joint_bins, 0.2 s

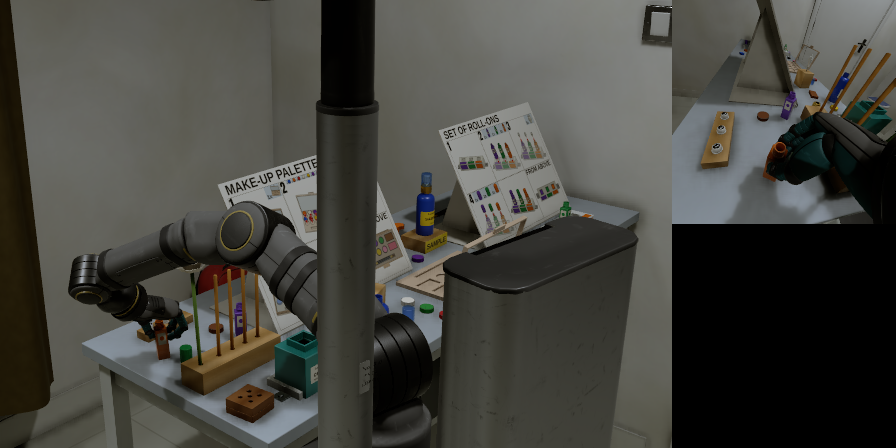R joints 5 65 35 61 -79 85 166, 624 -17 51, 45 -20 -87, -41 -91 0, 16, tips 12 24 104, 18 51 106, 3 53 105. Torso joints 475. Base. Camera -587 623 739, 71 -61 -34, -65 -76 0

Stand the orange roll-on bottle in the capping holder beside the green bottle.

130 123 129 131 128 127 123 4 128 128 128 128 128 128 128 128 128 128 128 128 128
